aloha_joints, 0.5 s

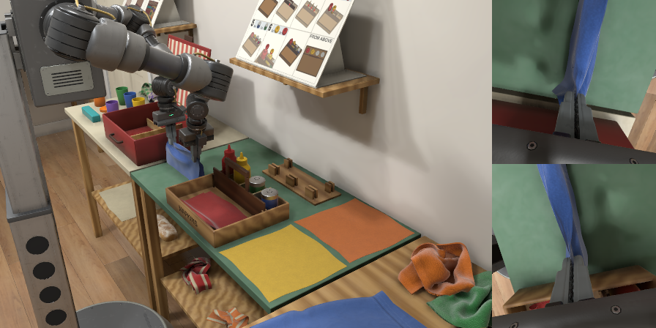R joints 64 -2 -102 75 -61 -17 64, 431 63 103, -3 20 -98, 99 14 0, 3. L joints 71 38 -116 106 -51 -22 -110, 403 248 101, 1 -9 -100, -99 -14 1, 3. Torso joints 920. Base. Camera -45 -1450 842, 36 82 -44, 91 -42 -3
[1.235, 0.666, -2.022, 1.845, -0.896, -0.387, -1.926, 0.02, 1.119, -0.039, -1.786, 1.304, -1.059, -0.300, 1.120, 0.02, 0.920, 0.000, 0.000, 0.000]

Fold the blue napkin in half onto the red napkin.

[1.332, 0.695, -1.995, 1.980, -1.006, -0.362, -1.808, 0.04, 1.202, -0.019, -1.743, 1.441, -1.152, -0.283, 1.248, 0.00, 0.920, 0.000, 0.000, 0.000]
